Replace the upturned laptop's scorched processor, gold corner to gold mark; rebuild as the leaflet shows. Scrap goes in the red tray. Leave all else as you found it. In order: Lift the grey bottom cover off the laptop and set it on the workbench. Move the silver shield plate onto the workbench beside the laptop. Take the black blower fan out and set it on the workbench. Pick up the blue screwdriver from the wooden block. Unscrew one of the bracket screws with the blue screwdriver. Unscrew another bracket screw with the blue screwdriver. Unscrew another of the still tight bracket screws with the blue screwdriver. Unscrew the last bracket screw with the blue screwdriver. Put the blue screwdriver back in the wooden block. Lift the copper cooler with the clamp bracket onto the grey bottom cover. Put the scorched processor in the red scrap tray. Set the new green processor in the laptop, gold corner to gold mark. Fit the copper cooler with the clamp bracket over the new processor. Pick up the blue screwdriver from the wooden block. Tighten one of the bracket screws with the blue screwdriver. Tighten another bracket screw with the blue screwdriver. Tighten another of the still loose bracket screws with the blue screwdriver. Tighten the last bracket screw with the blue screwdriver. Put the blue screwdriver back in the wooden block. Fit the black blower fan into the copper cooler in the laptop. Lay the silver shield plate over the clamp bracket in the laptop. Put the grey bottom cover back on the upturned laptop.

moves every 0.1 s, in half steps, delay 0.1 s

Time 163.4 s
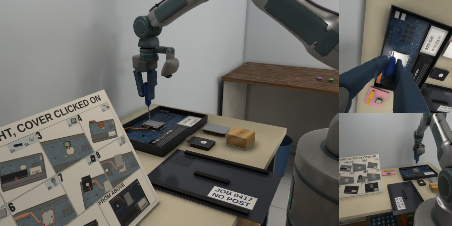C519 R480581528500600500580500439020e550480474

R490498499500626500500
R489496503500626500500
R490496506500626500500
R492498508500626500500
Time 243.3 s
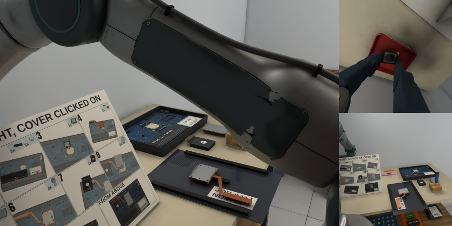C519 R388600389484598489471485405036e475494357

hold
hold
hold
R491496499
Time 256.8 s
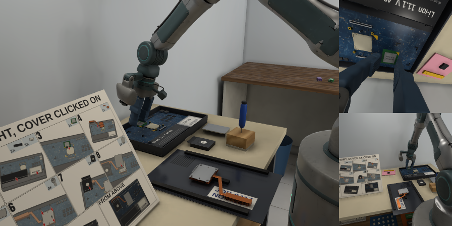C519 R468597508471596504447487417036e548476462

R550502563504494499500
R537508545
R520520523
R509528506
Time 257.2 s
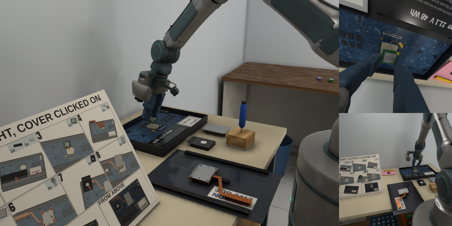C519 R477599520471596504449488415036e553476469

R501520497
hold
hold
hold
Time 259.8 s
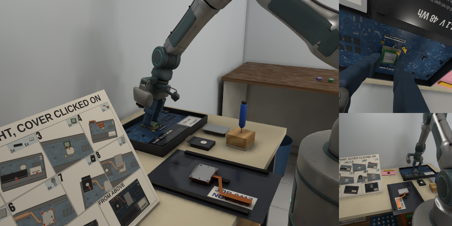C519 R477604520471596504450489414036e552479471

R499506498499500498500
hold
hold
hold
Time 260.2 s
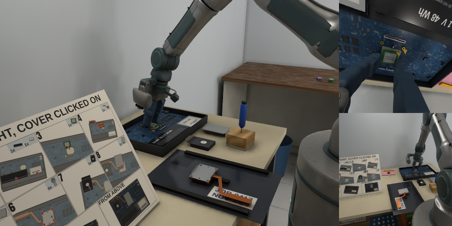C519 R477605520472596504450489414036e551480472

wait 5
R502498496
R504498495
R504498495
hold
hold
R502498496500500500504
hold
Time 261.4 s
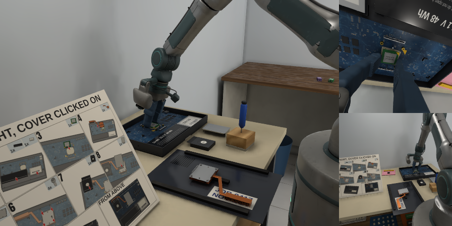C519 R477605520472596504450489414036e551480471

hold
hold
R501492497
R501484497
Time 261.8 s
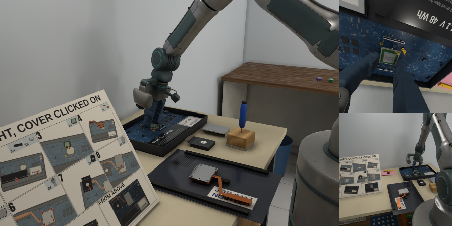C519 R478605519472596504450489414040e551480471

R505476504
R512472516
R519474531
R525480541
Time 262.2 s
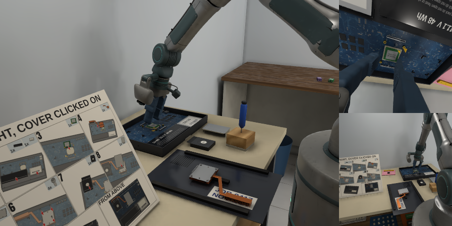C519 R479601521472596504450489414040e553478471

R525488536
hold
R504496502
hold
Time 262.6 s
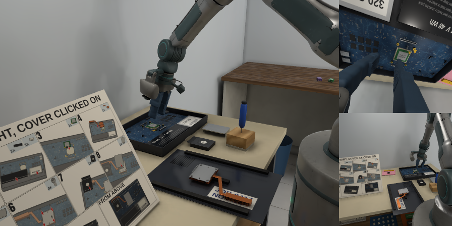C519 R482599527472596504450489414040e556477474

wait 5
R501496497
hold
hold
hold
R509498480502492499500
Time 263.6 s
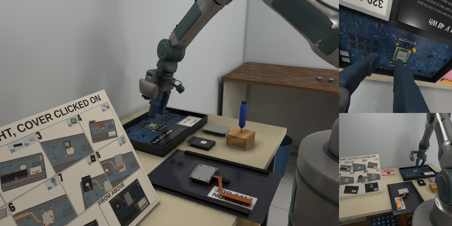C519 R482599527472596504450489414040e555477474

R515498460502484496500
R523496437506474494500
R528494426507468492500
R530496416508462489500
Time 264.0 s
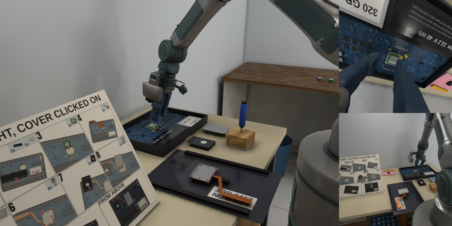C519 R485599519474597503461492408040e556474471

R533498416506462489523
R532498416505462488500
R533498418503462489500
R532496417504462489500
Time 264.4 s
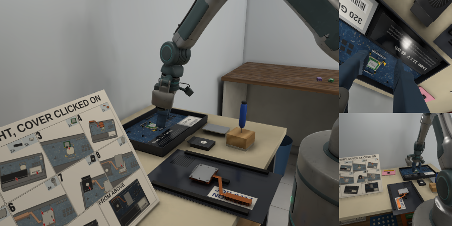C519 R491599502481598502486499401063e557467462

R533498416503462490500
R533498415502462490500
R532498417500462490500
R532496417501462490500
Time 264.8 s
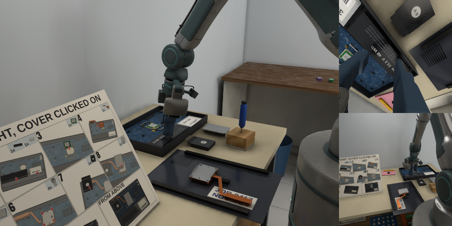C519 R498599485487599500513502401063e558462454

R532496418502462490500
R532496417500462490500
R531498418499462491500
R531498418497462490500
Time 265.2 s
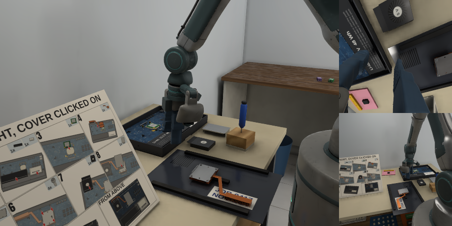C519 R504599469494600499539501408063e559458446

R533498418497460492500
R533496418498460492500
R534496417496462491500
R532496417496462492500
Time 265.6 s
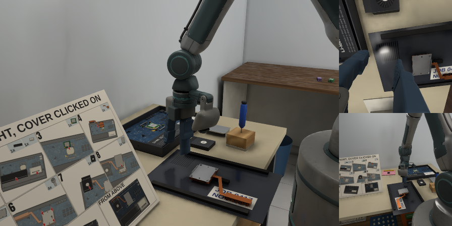C519 R510598452500600497562498422063e560455438

R533498418494462492500
R533498420494462492500
R531498424493466493500
R525498437495472494500
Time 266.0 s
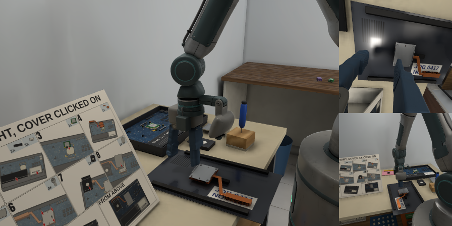C519 R516598436507600496580492441063e560453430

R520496455495480496500
R511496476496488498500
hold
hold
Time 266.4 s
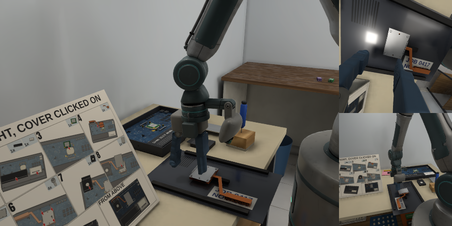C519 R519598428510599494587488452063e561453425

hold
R503498501
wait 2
R504498503
hold
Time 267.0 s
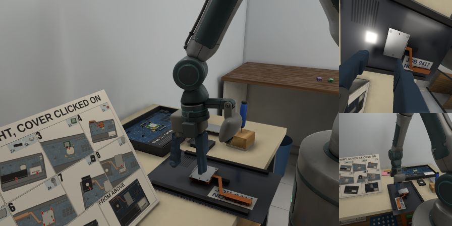C519 R519598428510599494587488452063e561453426

hold
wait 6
R519512494
R534526488
R536534487
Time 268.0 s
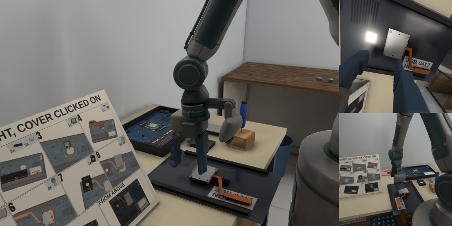C519 R520599428510599494587488452063e561453426

R521532493
R509530500
R501524502
R499512503500502500500
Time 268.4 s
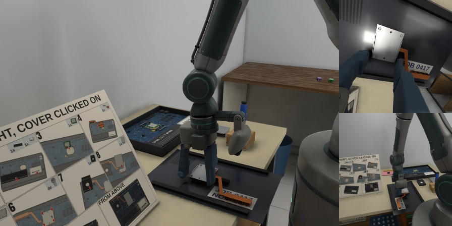C519 R524606426510599494587488452063e557455425

hold
R503498501
R503498501500500500486
hold
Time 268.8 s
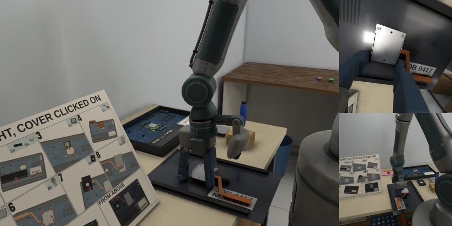C519 R524608426510599494586488451063e555457426

hold
hold
hold
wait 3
R503492501
